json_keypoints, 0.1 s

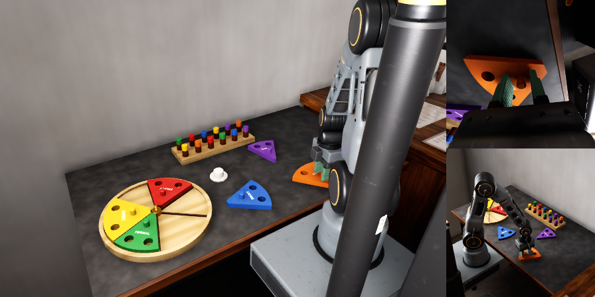R 291 -155 31, 1 1 -100, -97 26 -1, 32. Base. Camera -251 493 621, 74 -41 -53, -50 -87 -3
{"arm": {"points": [289.7, -155.6, 150.9, 316.5, -161.6, 31.2, 265.8, -148.2, 30.7]}, "base": [0.0, 0.0, 0.000]}

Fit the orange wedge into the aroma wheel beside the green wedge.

{"arm": {"points": [289.6, -155.1, 150.1, 301.7, -157.3, 30.2, 280.5, -151.7, 30.0]}, "base": [0.2, 0.0, 0.000]}
